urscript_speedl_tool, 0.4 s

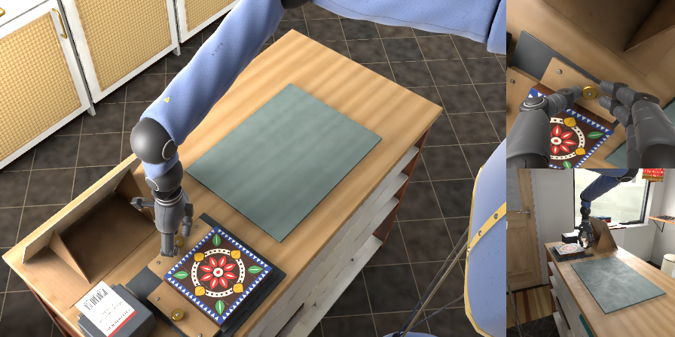R -172 1140 667, 0 100 1, 17 0 99, 30, tips 0 -28 177, 15 25 178, -15 25 178. Base. Camera 1189, 1 79 61, 100 -1 0

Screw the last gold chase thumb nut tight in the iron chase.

speedl(in_tool([-0.001, -0.002, 0.000, 0.02, -0.01, 0.00]), a=5)
rq_move(205)
set_thumb([0.000, 0.000, 0.000])
set_index([0.000, 0.000, 0.000])
set_middle([0.000, 0.000, 0.000])
set_base([0.000, 0.000, 0.000])
